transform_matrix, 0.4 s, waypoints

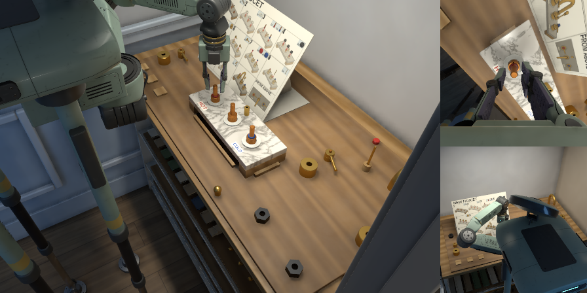R 519 43 134, 0 0 -100, 86 -51 0, 31. Base. Camera 80 -755 838, 34 59 -73, 87 -50 0
matrix: 0.507 0.862 -0.001 0.519 0.862 -0.507 0.003 0.043 0.002 -0.002 -1.000 0.134; gripper: 0.031
base: 0.000 0.000 0.000

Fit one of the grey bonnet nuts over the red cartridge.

matrix: 0.760 0.650 -0.004 0.528 0.650 -0.760 0.006 0.085 0.001 -0.007 -1.000 0.174; gripper: 0.056
base: 0.000 0.001 0.000
